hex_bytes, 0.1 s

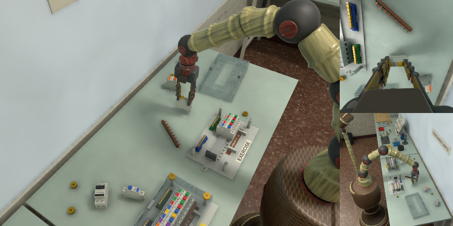R 70 881 892, -1 100 1, -91 -1 42, 43. Base. Camera 975, 0 74 67, 100 0 0

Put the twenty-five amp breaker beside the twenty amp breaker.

8107DC6DE7FC80180FC14800800800
